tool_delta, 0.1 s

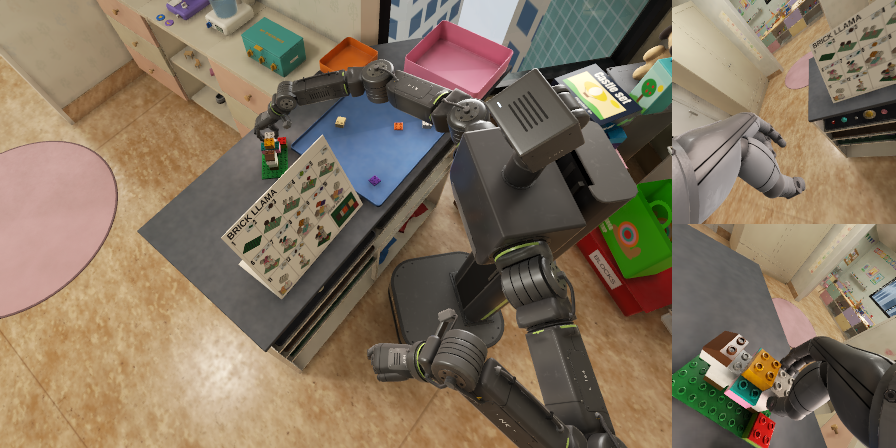R -298 1062 880, 1 100 0, -100 1 -4, 28, tips 11 16 104, 20 57 105, 4 57 105, -8 36 47, -18 35 43. L 58 797 99, 0 100 0, 99 0 -11, 30, tips 13 -10 104, 12 -69 105, 5 -37 63, -8 -34 55, -17 -32 50. Base. Camera 1157, -5 89 45, 100 6 0

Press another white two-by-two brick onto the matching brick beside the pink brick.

R499500488500500500502t500499500i500502500m500502500r500500500l500500500 L500500500500500500501t499500501i500500500m500500500r500500499l500500500 B500500500
